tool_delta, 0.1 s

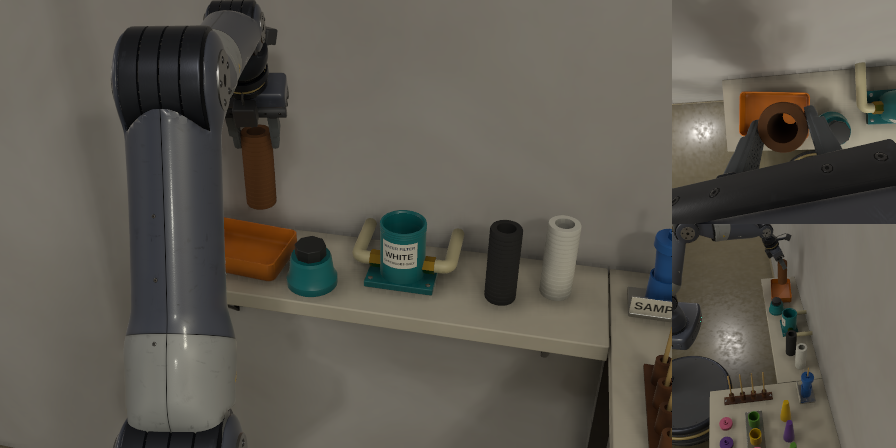R -138 561 1117, 2 92 39, 100 0 -5, 47. Camera 789, -2 54 84, 100 3 0

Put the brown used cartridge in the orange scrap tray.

R495462532503500493491
